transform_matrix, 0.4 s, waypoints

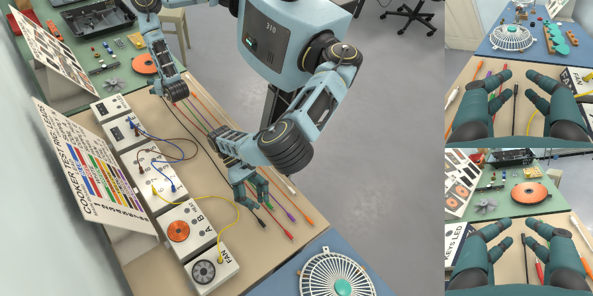R 336 -336 97, -3 -87 -49, -99 7 -7, 20, tips 19 -18 131, 19 18 131, -19 18 131, -19 -18 131. L 321 308 103, -5 87 -49, 99 10 6, 20, tips 19 18 131, 19 -18 131, -19 -19 131, -19 18 131. Base. Camera 663 572 912, -36 -48 -80, -83 55 4
right matrix: -0.098 -0.995 -0.031 0.336 -0.484 0.075 -0.872 -0.336 0.870 -0.070 -0.489 0.097; gripper: 0.020; thumb: 0.019 -0.018 0.131; index: 0.019 0.018 0.131; middle: -0.019 0.018 0.131; ring: -0.019 -0.018 0.131
left matrix: -0.102 0.993 -0.053 0.321 0.483 0.096 0.871 0.308 0.870 0.064 -0.489 0.103; gripper: 0.020; thumb: 0.019 0.018 0.131; index: 0.019 -0.018 0.131; middle: -0.019 -0.019 0.131; ring: -0.019 0.018 0.131
base: 0.000 0.000 0.000

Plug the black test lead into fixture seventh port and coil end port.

right matrix: 0.000 -1.000 0.007 0.327 -0.426 -0.006 -0.905 -0.339 0.905 -0.003 -0.426 0.031; ring: -0.019 -0.019 0.132
left matrix: -0.004 1.000 -0.005 0.317 0.420 0.006 0.908 0.319 0.908 0.001 -0.420 0.032; gripper: 0.021; thumb: 0.019 0.018 0.132; ring: -0.019 0.019 0.131
